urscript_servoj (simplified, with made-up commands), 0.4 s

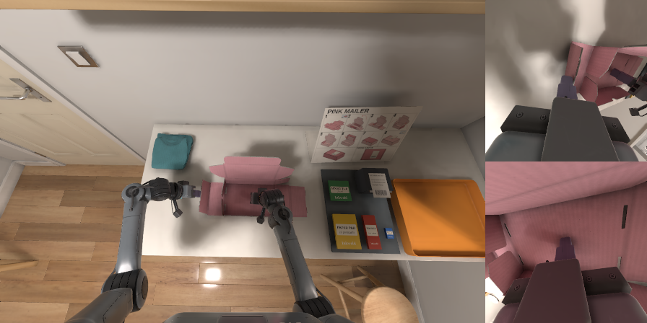R joints -11 -10 -9 84 -6 -63 13, 381 -59 17, 17 25 -95, -1 -97 -26, 0. L joints 1 10 10 80 -80 -50 67, 392 202 72, 10 -48 -87, -3 -88 48, 0. Torso joints 664. Base. Head 0 69. Camera 217 0 932, 36 0 -93, 0 -100 0
right: servoj([-0.1856, -0.1661, -0.1566, 1.4740, -0.0998, -1.1064, 0.2317])
right: rq_move(255)
left: servoj([0.0089, 0.1799, 0.1767, 1.3989, -1.3992, -0.8662, 1.1697])
left: rq_move(255)
set_torso([0.664])
set_base([0.000, 0.000, 0.0000])
set_head([0.0006, 1.1994])

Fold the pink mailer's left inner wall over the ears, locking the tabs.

right: servoj([-0.1860, -0.1555, -0.1643, 1.4404, -0.0863, -1.0763, 0.2304])
left: servoj([0.0650, 0.2548, 0.1058, 1.0856, -1.2908, -0.5243, 0.9770])
set_torso([0.662])
